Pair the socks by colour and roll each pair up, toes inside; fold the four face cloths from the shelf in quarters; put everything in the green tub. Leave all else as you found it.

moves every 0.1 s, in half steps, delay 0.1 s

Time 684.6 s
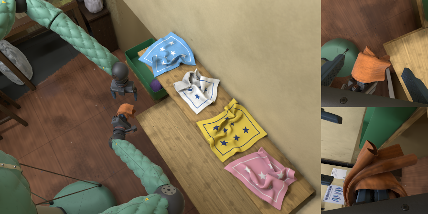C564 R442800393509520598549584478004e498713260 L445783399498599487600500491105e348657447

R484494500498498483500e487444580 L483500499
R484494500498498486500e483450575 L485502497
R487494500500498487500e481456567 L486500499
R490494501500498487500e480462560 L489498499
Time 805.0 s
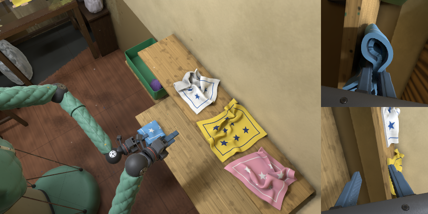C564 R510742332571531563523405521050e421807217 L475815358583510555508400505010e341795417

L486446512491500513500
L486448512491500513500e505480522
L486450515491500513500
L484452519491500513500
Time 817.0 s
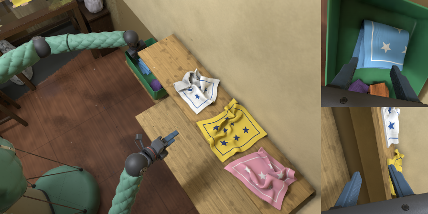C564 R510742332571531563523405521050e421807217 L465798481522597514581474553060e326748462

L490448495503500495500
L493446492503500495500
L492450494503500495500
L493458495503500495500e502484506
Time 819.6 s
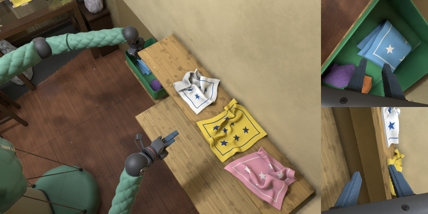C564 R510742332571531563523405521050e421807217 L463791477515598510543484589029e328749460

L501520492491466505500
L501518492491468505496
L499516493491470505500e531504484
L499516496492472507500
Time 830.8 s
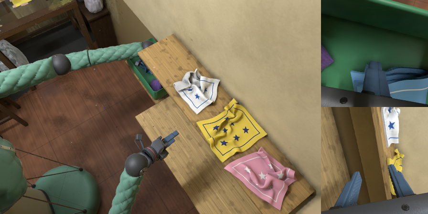C564 R510742332571531563523405521050e421808217 L469824472489599492445500583000e353759440

L496482498
L494478500
L493472498499500493500
L494466500498500486500
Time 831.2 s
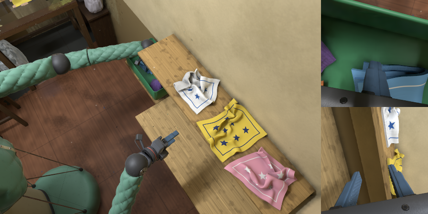C564 R510742332571531563523405521050e421808217 L469821472489599492445501583000e352759441

L490462504506498482500
L488456505514500485500
L483456504511500498500e493484514
L484458500505500512500
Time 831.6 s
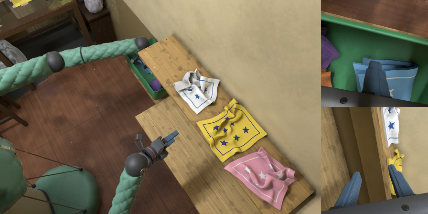C564 R510742332571531563523405521050e421807216 L466812472498600498445501583000e343760447

L489466499496500514500
L490478495489500509500
hold
L494494500
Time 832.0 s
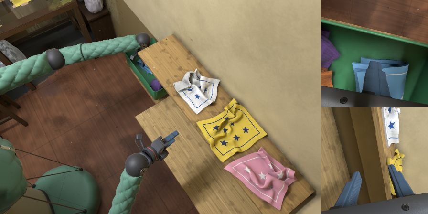C564 R511742332571531563523405521050e421807217 L465807472492599494445500583000e345757448

hold
hold
L497494500500504500510
L497490503500508497500
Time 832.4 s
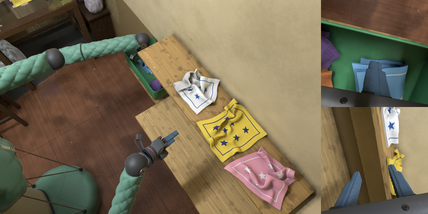C564 R510742332571531563523405521050e421807216 L464807472492599494445500583000e345757448

L497482505500514494500
L494476508500518494505
L492468509502524493500
L492464509503530492505
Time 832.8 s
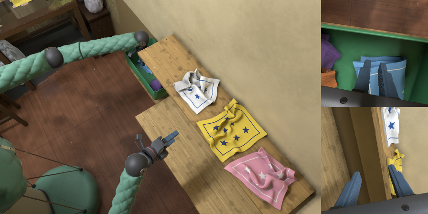C564 R510742332571531563523405521050e421807216 L464803474495600496457502590015e342755450

L492462512505534490500
L494460511506536489505
L494458511506536489500
L494460511506534492505
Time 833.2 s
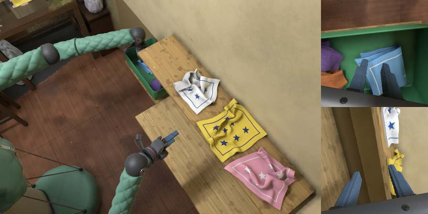C564 R510742332571531563523405521050e421807216 L463796476501600500478500598025e338753453

L496462511506534492500
L495466510509534492503
L495466507509534492500
L495468504509534492503
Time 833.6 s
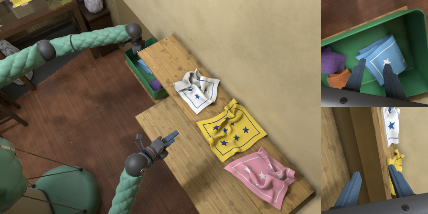C564 R510742332571531563523405521050e421807216 L462788479508600505506494600033e333750458

L494466505509536492500e492482512
L494466505512538492503e489480515
L495464504513540491500
L494464502515542493503
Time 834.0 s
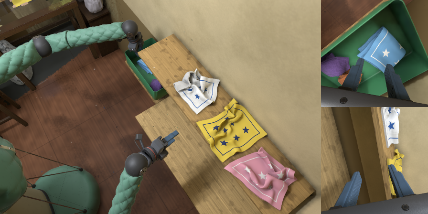C564 R510742332571531563523405521050e421808217 L462782480516598511532485593039e327746462

L493464501516542494500
L491466502518542493504
L493468501516540494500
L491470502517536496503
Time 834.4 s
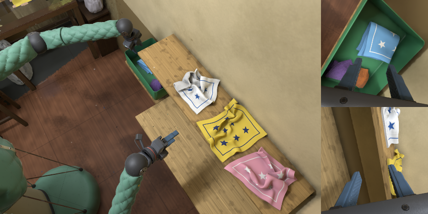C564 R510742332571531563523405521050e421808217 L460776480524596516555473579046e323744465

L494472500517534496500
L494474500516530497503
L494476500513526497500
L496480498511522498503
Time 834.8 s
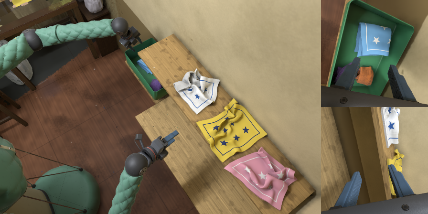C564 R510742332571531563523405521050e421808217 L459770481531593521572463558052e317740468

L497484500509514498500
L497488500504508499500
hold
hold
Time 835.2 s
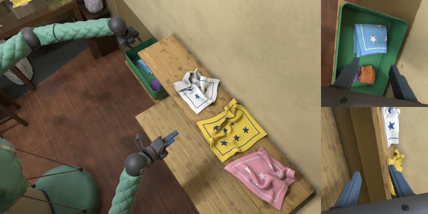C564 R510742332571531563523405521050e421808217 L459769481533592522576460551055e315739469

hold
hold
hold
L499496496
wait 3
L493494492502502499500
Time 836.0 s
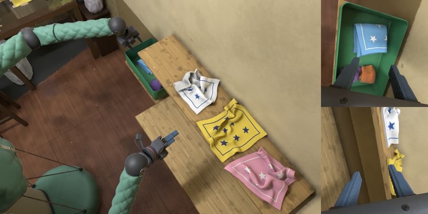C564 R510742332571531563523405521050e421808217 L459769481533592522576460551055e315739469

L487492485505502496500
L475488477505500493500
L467484468506502489500
L459480459508502488500
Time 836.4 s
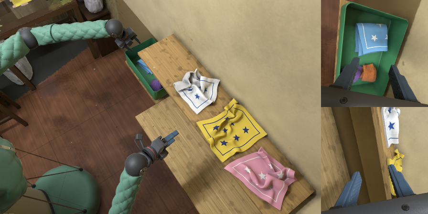C564 R510742332571531563523405521050e421808217 L455767476538589525575454549055e309740470

L455478451509502487500
L455476451510502484500
L454476447510504481500e447506506
L459474446511504482500e454502505
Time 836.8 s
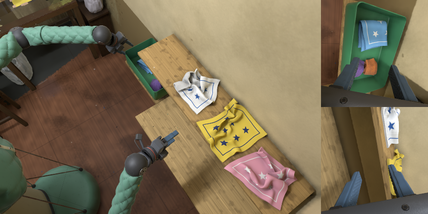C564 R510742332571531563523405521050e421808217 L447763468547583530570444544055e300741472

L466472448511504482500
L474474451511504482500
L485476455511504482500
L498476454510502484500
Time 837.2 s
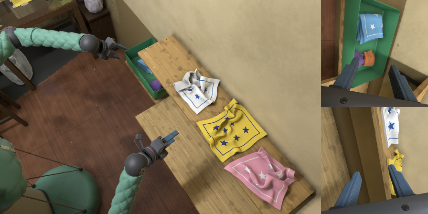C564 R510742332571531563523405521050e421807217 L440758457558573535563432537055e290741473

L508476451508504482500
L520474440510504481500
L528476431510504481500
L536474419511504480500
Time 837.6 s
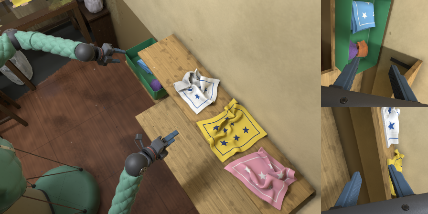C564 R510742332571531563523405521050e421807217 L444753444569561538553421530055e292746471

L542474414511504480500
L546474410511504480500
L546474410510506481500e574530473
L548476411508504482500
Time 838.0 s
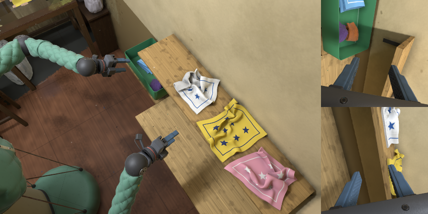C564 R510742332571531563523405521050e421807217 L452749429578549540543413523055e301752467

L547478414510504484500
L546482421508504485500
L544484425507504486500
L543488434505502488500
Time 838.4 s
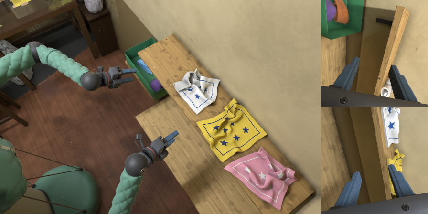C564 R510742332571531563523405521050e421808217 L462745411584537540533407516055e316758461

L543488439505502490500
L547490444505502490500e562512465
L551490446505502490500e564508464
L554492446503502492500e564510461
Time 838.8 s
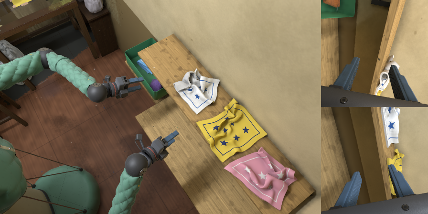C564 R510742332571531563523405521050e421807217 L474743397587528540526404512055e333762451

L555494447503502492500e564512458
L555492450503502492500e561510458
L555490453503502492500e558506457
L550490457502502493500e553504460
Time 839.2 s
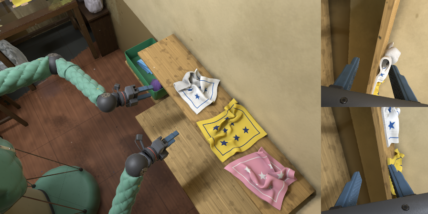C564 R510742332571531563523405521050e421808217 L485742387589523540521403509055e343764445

L545492461502502493500e548502464
L539494469
L533494474502502496500
L521496482
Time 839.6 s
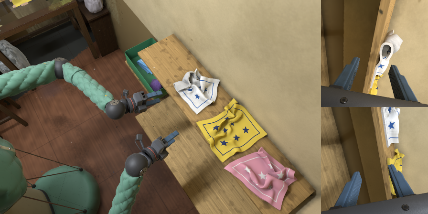C564 R510742332571531563523405521050e421808217 L495741379590519539518402508055e353764437

L512496490
L505496496502500499500
hold
L496496501
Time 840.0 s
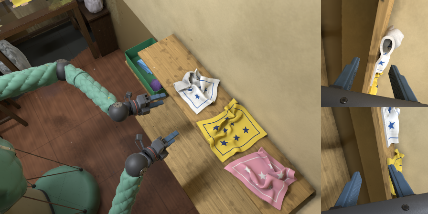C564 R510742332571531563523405521050e421808217 L498741377590518539517402507055e356764435

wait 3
L496498501
L494498502
hold
hold
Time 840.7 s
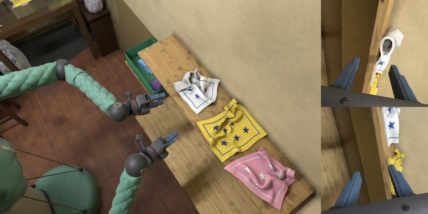C564 R510742332571531563523405521050e421808217 L498741377590518539517402507055e356764435

hold
L501498504
L506502510500498497500
L513506518
L517510523500496497500
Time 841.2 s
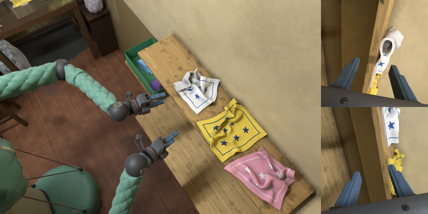C564 R510742332571531563523405521050e421808217 L499742379590517540516401507055e356765435

L521512527502496496500
L522512526
L524510527502498499500
L524504524
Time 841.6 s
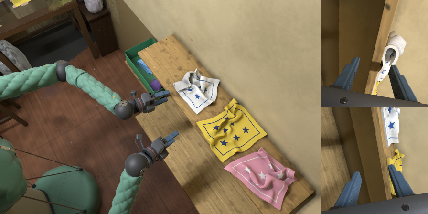C564 R510742332571531563523405521050e421808217 L504745384590515542514401506055e356765434

L524502522e513490494
L525500520e515488495
L525498520e518490493
L525498520e518494490
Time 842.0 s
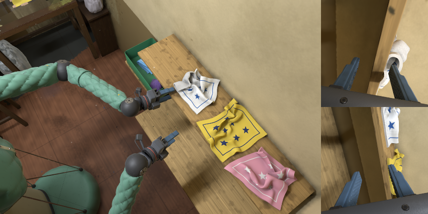C564 R510742332571531563523405521050e421807217 L510746388589515542514401506055e358763434

L526494517e518492490
L523496517e518492490
L516496513e515494490
L511498509e512496492
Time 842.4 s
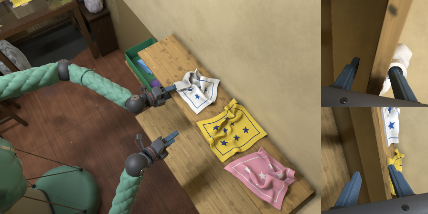C564 R510742332571531563523405521050e421807217 L516746393589515542514401506055e360762433

L501496507e508498493
L497496508e503500497
L492494512e498498501
L489496518e497498505
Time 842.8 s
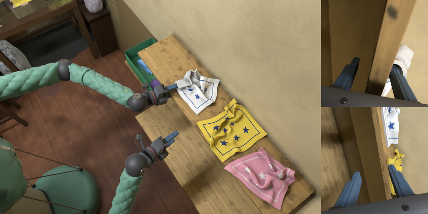C564 R510742332571531563523405521050e421807217 L517746394589515542514401506055e360761433

L486494520e492498509
L484492522e491498511
L483490523e488498510
L481492524e488498510
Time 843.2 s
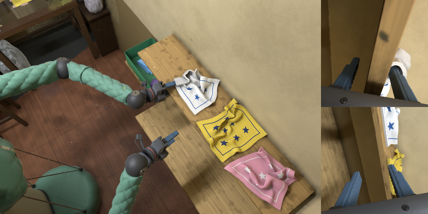C564 R510742332571531563523405521050e421807217 L515745398589515542514401506055e357760437

L481494524e488500510
L483496523e488500510
L483496523e488500510
L481496521e488500510
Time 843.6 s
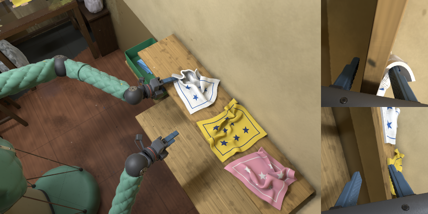C564 R510742332571531563523405521050e421808217 L512745403589515542514401506055e354760439

L478496524e485500510
L478496527e484500512
L478496524e485500510
L482496519e489500509
